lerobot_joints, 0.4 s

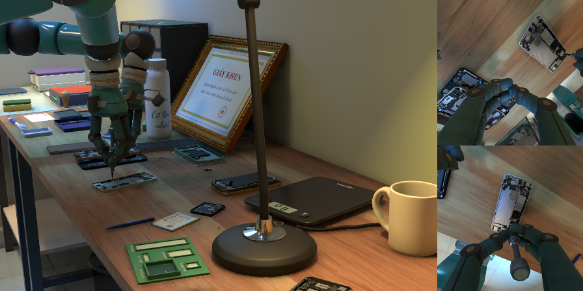R joints 129 50 -107 101 104 -64 131, 500 -79 68, 1 0 -100, 51 -86 0, 3, tips 0 -9 145, 12 9 146, -12 13 146. L joints 107 35 -73 60 -77 93 -90, 562 48 56, -29 -12 -95, -70 -65 29, 0, tips 0 6 145, 12 -4 146, -12 -3 146. Torso joints 381. Base. Camera 172 -1256 391, 43 87 -25, 90 -45 -2
{"right_j1.pos": 129.2, "right_j2.pos": 50.2, "right_j3.pos": -106.7, "right_j4.pos": 100.8, "right_j5.pos": 104.2, "right_j6.pos": -64.0, "right_j7.pos": 130.9, "right_grip.pos": 2, "right_thumb_x.pos": 0.0, "right_thumb_y.pos": -9.2, "right_thumb_z.pos": 145.0, "right_index_x.pos": 11.5, "right_index_y.pos": 8.9, "right_index_z.pos": 146.0, "right_middle_x.pos": -11.5, "right_middle_y.pos": 13.1, "right_middle_z.pos": 145.5, "left_j1.pos": 106.8, "left_j2.pos": 35.1, "left_j3.pos": -73.1, "left_j4.pos": 59.7, "left_j5.pos": -77.2, "left_j6.pos": 92.7, "left_j7.pos": -90.4, "left_grip.pos": 0, "left_thumb_x.pos": 0.0, "left_thumb_y.pos": 5.7, "left_thumb_z.pos": 145.1, "left_index_x.pos": 11.5, "left_index_y.pos": -3.9, "left_index_z.pos": 146.2, "left_middle_x.pos": -11.5, "left_middle_y.pos": -3.2, "left_middle_z.pos": 146.3, "t1.pos": 381.0, "forward.pos": 0.0, "left.pos": 0.0, "turn_left.pos": 0.0}

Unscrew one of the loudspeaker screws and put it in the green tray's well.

{"right_j1.pos": 129.2, "right_j2.pos": 49.6, "right_j3.pos": -107.9, "right_j4.pos": 100.5, "right_j5.pos": 104.1, "right_j6.pos": -63.0, "right_j7.pos": 152.2, "right_grip.pos": 0, "right_thumb_x.pos": 0.0, "right_thumb_y.pos": 11.1, "right_thumb_z.pos": 134.6, "right_index_x.pos": 11.5, "right_index_y.pos": -0.8, "right_index_z.pos": 142.0, "right_middle_x.pos": -11.5, "right_middle_y.pos": -9.3, "right_middle_z.pos": 135.1, "left_j1.pos": 106.8, "left_j2.pos": 35.1, "left_j3.pos": -73.1, "left_j4.pos": 59.8, "left_j5.pos": -77.2, "left_j6.pos": 92.7, "left_j7.pos": -90.4, "left_grip.pos": 0, "left_thumb_x.pos": 0.0, "left_thumb_y.pos": 3.9, "left_thumb_z.pos": 144.4, "left_index_x.pos": 11.5, "left_index_y.pos": -2.4, "left_index_z.pos": 145.4, "left_middle_x.pos": -11.5, "left_middle_y.pos": -1.6, "left_middle_z.pos": 145.9, "t1.pos": 381.0, "forward.pos": 0.2, "left.pos": 0.0, "turn_left.pos": 0.0}
